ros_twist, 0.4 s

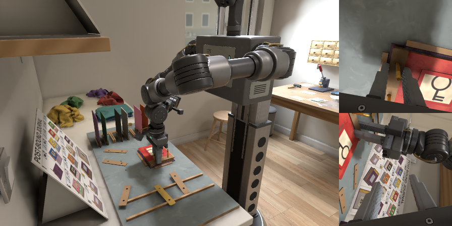R 409 -83 980, 73 68 -6, -26 36 90, 46. L 475 65 860, 0 0 -100, 0 -100 0, 23. Base. Camera 790 785 1371, -43 -83 -36, -88 47 -1

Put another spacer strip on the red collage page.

right_twist: {linear: {x: 0.000, y: 0.000, z: 0.000}, angular: {x: 0.00, y: 0.00, z: 0.00}}
right_gripper: {position: 0.022}
left_twist: {linear: {x: 0.000, y: 0.000, z: 0.000}, angular: {x: 0.00, y: 0.01, z: 0.00}}
left_gripper: {position: 0.036}
cmd_vel: {linear: {x: 0.000, y: 0.000}, angular: {z: 0.000}}
